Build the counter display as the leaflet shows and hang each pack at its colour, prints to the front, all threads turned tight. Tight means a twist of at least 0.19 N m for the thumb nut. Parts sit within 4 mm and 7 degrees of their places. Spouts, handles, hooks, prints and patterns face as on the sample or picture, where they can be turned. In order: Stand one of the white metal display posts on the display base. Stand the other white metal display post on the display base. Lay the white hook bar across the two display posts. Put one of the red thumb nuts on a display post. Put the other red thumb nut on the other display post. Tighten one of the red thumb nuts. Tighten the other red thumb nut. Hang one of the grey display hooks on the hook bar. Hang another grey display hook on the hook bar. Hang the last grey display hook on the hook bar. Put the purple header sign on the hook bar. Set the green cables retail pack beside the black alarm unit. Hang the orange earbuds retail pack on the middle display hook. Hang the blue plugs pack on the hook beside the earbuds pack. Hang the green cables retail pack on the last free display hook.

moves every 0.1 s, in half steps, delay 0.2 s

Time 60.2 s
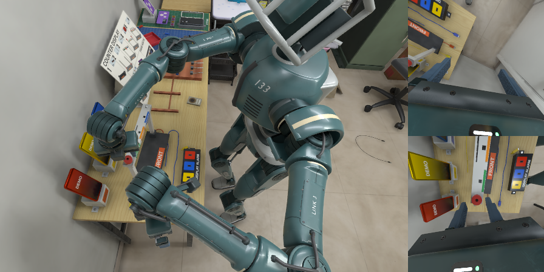C558 R447668335496598519598500521042e484614392 L482653283500600500523500403110e548616251

R504488568499488498500
R507510591498484497500
R510518607498482497500
R511524618498480497500
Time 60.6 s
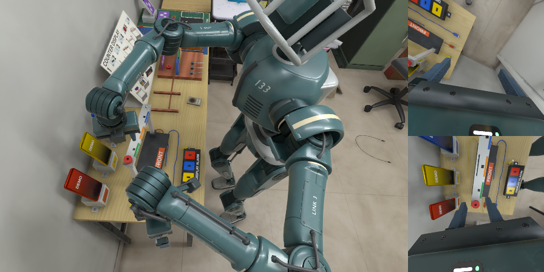C558 R448659347495598518596500528042e475607412 L482653283500600500523500403110e548616251

R512526623498478497500
R512528623498478497500
R512528620498478497500e509508625
R512528623498478497500
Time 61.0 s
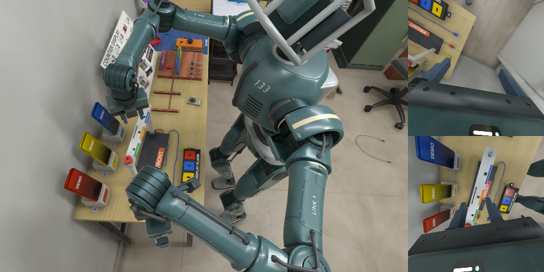C558 R451664372494599515591499543042e471608441 L482653283500600500523500403110e548616251

R512526623498478497500
R512526623499480496500
R509526619499480496500
R511526621498478497500
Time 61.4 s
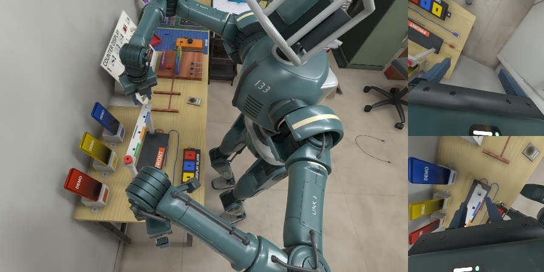C558 R453669395494599512583499555042e475610462 L482653283500600500523500403110e548616251

R512526623498478497500e572520606
R512526623498480497500
R511524621498480497500
R512526623499478498500
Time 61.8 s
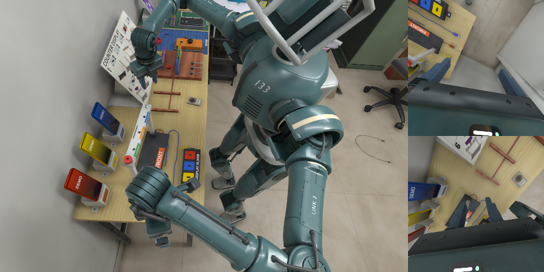C558 R456675425495600508572498569042e493617491 L482652283500600500523500403110e548616251

R512526620499478498500
R511526621498478497500
R511524621498480497500
R512524623499480498500
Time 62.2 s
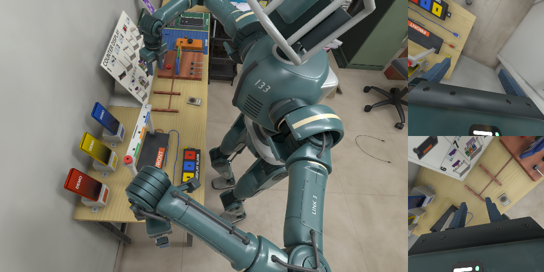C558 R459680451496600505560498580042e513622506 L482653283500600500523500403110e548616251

R512526623499478498500
R512526623499478498500
R511524618498478497500e560512512
R512522613498478497500e545512506
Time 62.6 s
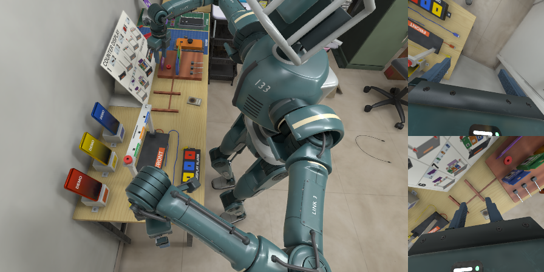C558 R462686477497600503547499588042e531625512 L482653283500600500523500403110e548616251

R511524605499480498500e534510504
R508534585500484500500e520504502
R507550568502488499500e506500501
R502568544502492499500e490502497
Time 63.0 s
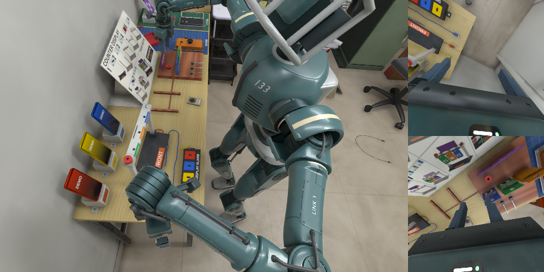C558 R464691500499600500534500594042e539627513 L482653283500600500523500403110e548616251

R500584526500496500500
R497586510
R500578503
R499556498
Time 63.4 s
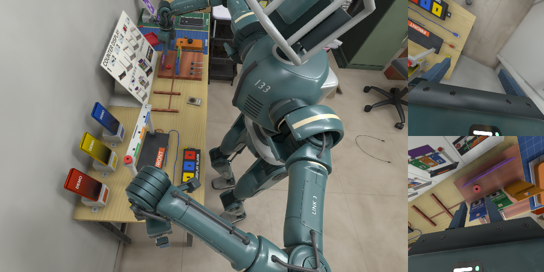C558 R465707509500600500529500596042e535627512 L482653283500600500523500403110e548616251

R500532500
R500514500
hold
hold
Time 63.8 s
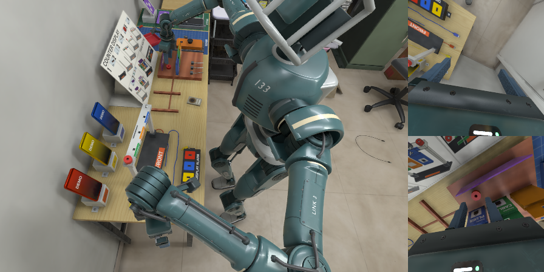C558 R465717509500600500529500596042e531627512 L482653283500600500523500403110e548616251

hold
hold
R500506500
R499514498
R499528498
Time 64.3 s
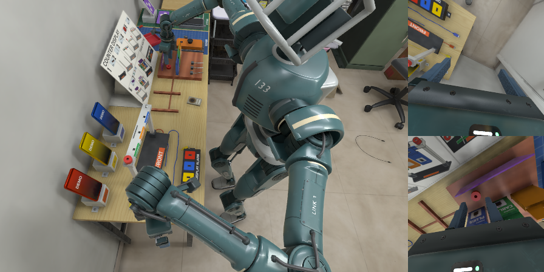C558 R465718509499600500529500596042e531627512 L482653283500600500523500403110e548616251

R497536500502500499500
R498540501
R498536501
R500524500
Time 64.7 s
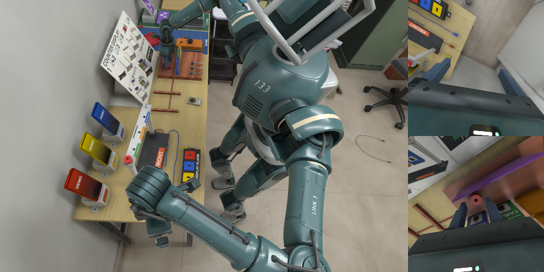C558 R465725509500600500529499596042e526627510 L482653283500600500523500403110e548616251

R500512500
hold
hold
R500500500500500500460
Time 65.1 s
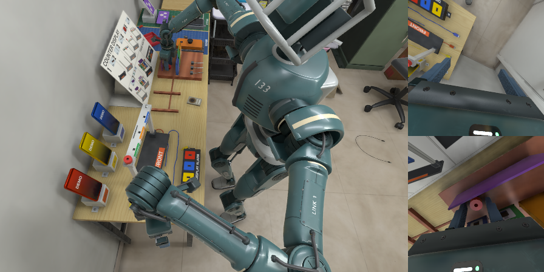C558 R465728509500600500529499596042e524627510 L482653283500600500523500403110e548616251

R500500500500500500460
R500500500500500500464
hold
hold
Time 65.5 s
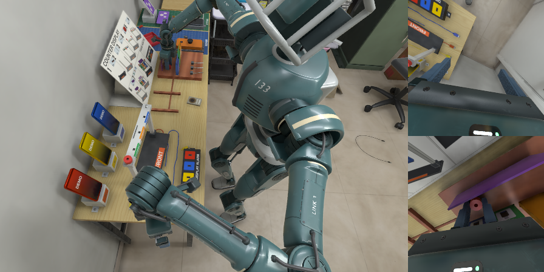C558 R465728509500600500529499596026e524627510 L482653283500600500523500403110e548616251

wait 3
R500476500 L495502506500494500460
R500452497 L489504516500486500460
R499438493500498500500 L479508532500472500460
R498438481500494500500 L468512547498460501460
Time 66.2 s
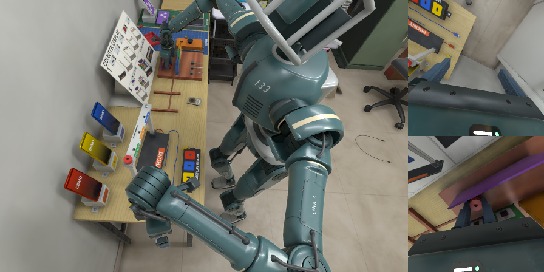C558 R465727509500600500529499596025e525627510 L482653283500600500525500403109e548616252

R496450462500488500500 L455518566498446501460
R494464444500482500500 L445522579498434501460
R491466423499476498500 L439524588498426501500e421494549
R487460406499470498500 L437524592500422503500e420494557
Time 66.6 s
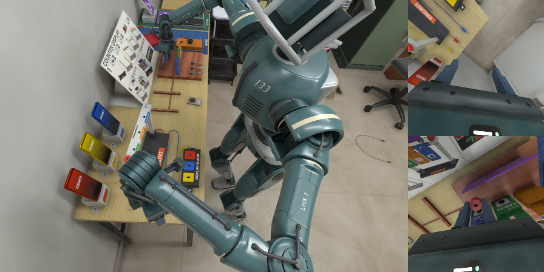C558 R464713503500600501523499597025e531626512 L474656295500600500557500418069e534616258

R488456393500466500500 L436522593500420503500e422498563
R487452386500466500500 L436524593500420503500e426500571
R487452383500464500500 L439524588500424503500e434502572
R487450383499464498500 L443520583500430503500e443502573
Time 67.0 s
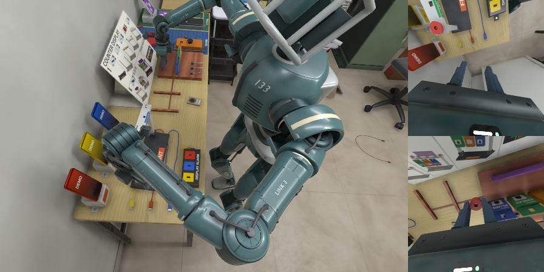C558 R462704482500600501500499600025e525625510 L460661315500600500592499462042e517615272

R489450385499464498500 L453516567500444503500
R487450383500464500500 L464514551500456503500
R487452386500464500500 L478518530501472502500
R489452385499464498500 L488522517501484502500
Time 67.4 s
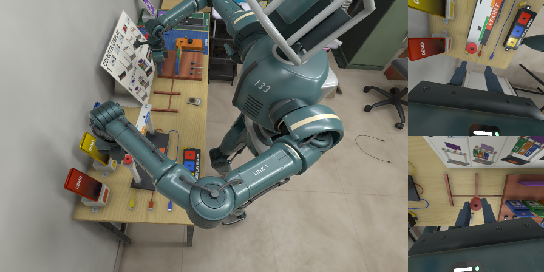C558 R459694457500600501474499596025e512624505 L449665332501600499600500508042e507616286

R489450385499464498500e420476443 L495520506
R487450386500466500500e422472436 L500514503
R487452386498466501500e428472430 L500506500
R487452386498464501500e430472417
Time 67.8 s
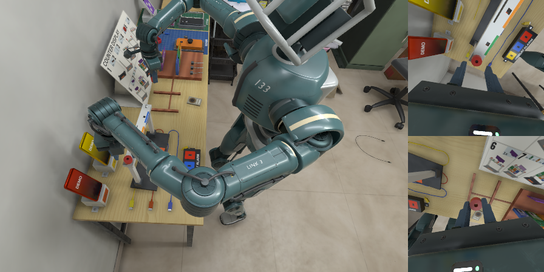C558 R456685436500600501452499588025e499621496 L447669335500600500598500519042e506618288

R487452389500464500500e437470412
R488454393500466500500
R490458406498472501500
R493470422498476501500
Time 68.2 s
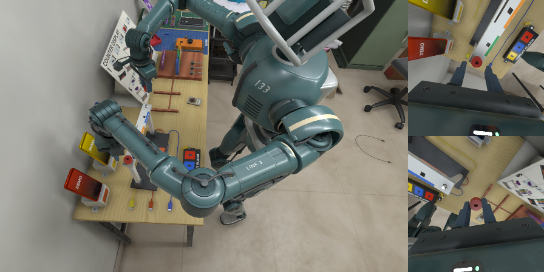C558 R453673408500600501428499570025e481613475 L447670335500600500598500518042e506618288

R494486444499482498500
R496504462499488498500
R496522482
R498532494
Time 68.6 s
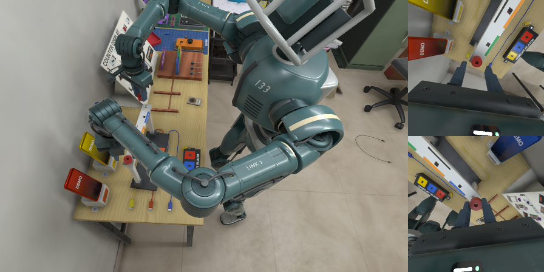C558 R451668393501600501418500557025e475611463 L447670335500600500598500518042e506618288

R500526500
R500514500
hold
hold
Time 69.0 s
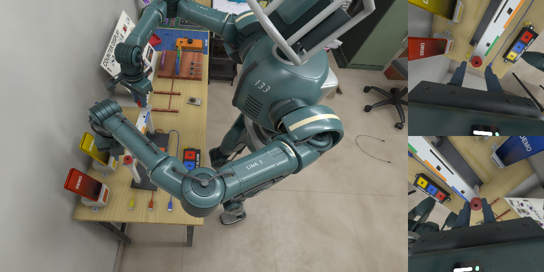C558 R451673392500600500417500556025e475614463 L447670335500600500598500518042e506618288

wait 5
R504504505501498502500 L501508502500498500500
R509506508501494502500 L501516502500496500500
R514510512498492501500 L500526503500494500500
R517514515498490501500 L501532504500494500500
